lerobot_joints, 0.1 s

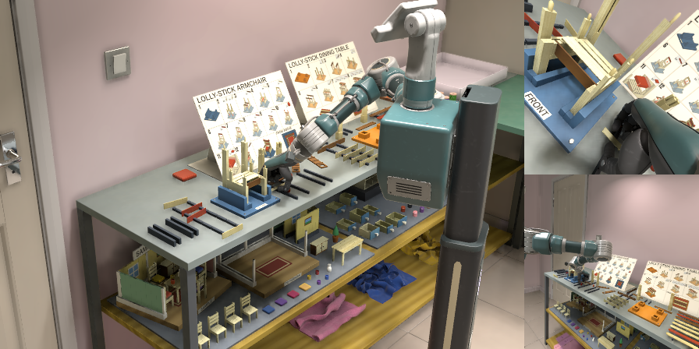R joints 87 62 -115 124 29 -62 91, 491 -198 5, 4 -1 -100, 99 -11 4, 10, tips 17 29 106, 18 64 108, 7 43 74, -10 40 66, -22 39 59. Torso joints 658. Base. Camera -257 1703 1037, 35 -83 -43, -92 -39 1
{"j1.pos": 87.2, "j2.pos": 62.0, "j3.pos": -115.0, "j4.pos": 123.8, "j5.pos": 29.3, "j6.pos": -62.4, "j7.pos": 90.6, "grip.pos": 10, "thumb_x.pos": 17.4, "thumb_y.pos": 29.0, "thumb_z.pos": 106.4, "index_x.pos": 17.6, "index_y.pos": 64.3, "index_z.pos": 107.9, "middle_x.pos": 6.5, "middle_y.pos": 43.1, "middle_z.pos": 74.3, "ring_x.pos": -9.8, "ring_y.pos": 39.9, "ring_z.pos": 65.9, "little_x.pos": -21.5, "little_y.pos": 39.3, "little_z.pos": 59.3, "t1.pos": 657.7, "forward.pos": 0.0, "left.pos": 0.0, "turn_left.pos": 0.0}

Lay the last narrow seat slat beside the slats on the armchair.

{"j1.pos": 87.1, "j2.pos": 61.9, "j3.pos": -115.0, "j4.pos": 123.9, "j5.pos": 29.2, "j6.pos": -62.4, "j7.pos": 90.7, "grip.pos": 8, "thumb_x.pos": 17.5, "thumb_y.pos": 31.4, "thumb_z.pos": 106.5, "index_x.pos": 18.1, "index_y.pos": 61.7, "index_z.pos": 107.9, "middle_x.pos": 6.5, "middle_y.pos": 43.2, "middle_z.pos": 74.5, "ring_x.pos": -9.9, "ring_y.pos": 40.6, "ring_z.pos": 65.1, "little_x.pos": -21.3, "little_y.pos": 39.5, "little_z.pos": 59.4, "t1.pos": 657.7, "forward.pos": 0.0, "left.pos": 0.0, "turn_left.pos": 0.0}
